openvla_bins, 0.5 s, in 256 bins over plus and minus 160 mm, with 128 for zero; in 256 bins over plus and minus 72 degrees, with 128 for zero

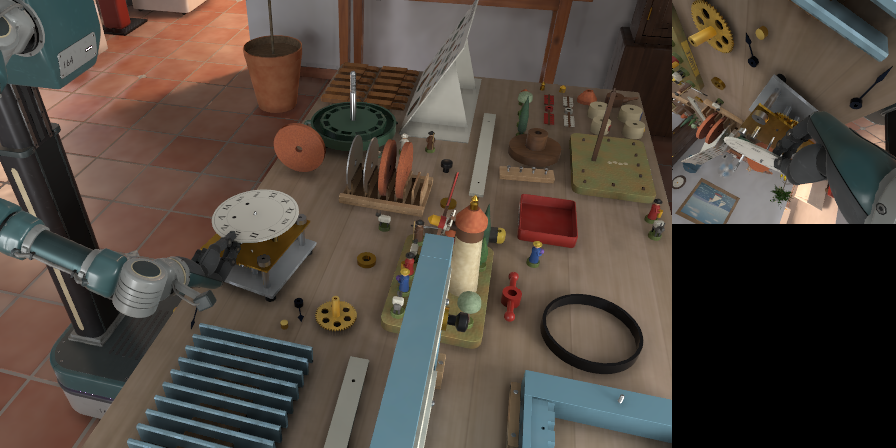R -194 30 1090, 43 -72 54, 12 64 76, 0, tips 15 40 124, 23 51 125, 6 52 124, -10 43 56, -22 42 51. Base. Camera 1622, -2 -79 -62

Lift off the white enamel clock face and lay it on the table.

128 118 120 129 126 131 1 128 128 128 128 128 128 128 128 128 128 128 128 128 128 128 128 128 128
